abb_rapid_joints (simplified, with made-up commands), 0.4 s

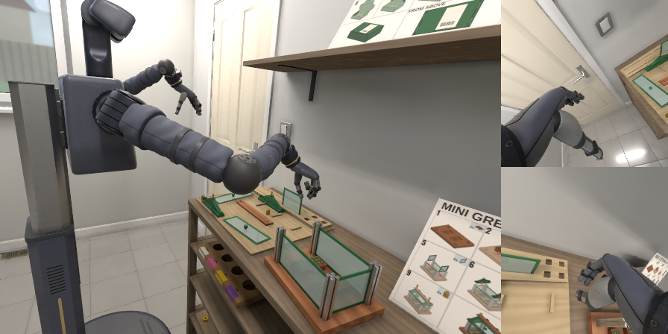R joints 59 52 -58 93 33 -80 68, 635 -375 156, 7 -6 -100, 83 -54 9, 14, tips 14 32 125, 24 61 126, 6 61 125, -10 40 66, -22 40 60. L joints 103 67 -69 125 82 -94 56, 456 259 388, 0 0 -100, -100 0 0, 96, tips 15 12 123, 21 -106 124, 4 -106 125, -13 -107 122, -28 -104 102. Torso joints 774. Base. Camera -79 -930 484, 60 75 -26, 79 -61 8
T_ROB_R: MoveAbsJ [58.5,52.3,-57.8,92.5,32.7,-80.4,67.7], v10, fine, tool0;
T_ROB_R: g_MoveTo 14.2;
T_ROB_R: Set_thumb [14.5,31.9,124.5];
T_ROB_R: Set_index [23.6,61.3,125.7];
T_ROB_R: Set_middle [5.8,61.0,124.7];
T_ROB_R: Set_ring [-9.7,40.0,66.0];
T_ROB_R: Set_little [-21.7,39.5,59.5];
T_ROB_L: MoveAbsJ [103.0,66.6,-69.1,124.8,81.6,-94.3,56.2], v10, fine, tool0;
T_ROB_L: g_MoveTo 96.0;
T_ROB_L: Set_thumb [15.1,12.0,123.1];
T_ROB_L: Set_index [21.1,-105.7,124.2];
T_ROB_L: Set_middle [4.0,-106.2,125.3];
T_ROB_L: Set_ring [-12.5,-106.9,121.5];
T_ROB_L: Set_little [-28.1,-104.4,102.2];
Set_torso [773.6];
Set_base [0.0,0.0,0.0];

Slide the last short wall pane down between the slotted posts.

T_ROB_R: MoveAbsJ [62.2,42.4,-60.7,83.3,35.5,-71.0,54.4], v300, fine, tool0;
T_ROB_R: Set_thumb [14.6,31.8,124.5];
T_ROB_R: Set_index [23.5,61.3,125.8];
T_ROB_R: Set_middle [5.8,60.2,124.7];
T_ROB_R: Set_ring [-9.7,40.0,66.1];
T_ROB_R: Set_little [-21.3,39.4,58.8];
T_ROB_L: MoveAbsJ [102.9,66.7,-69.2,124.9,81.5,-94.1,56.2], v10, fine, tool0;
Set_torso [774.7];
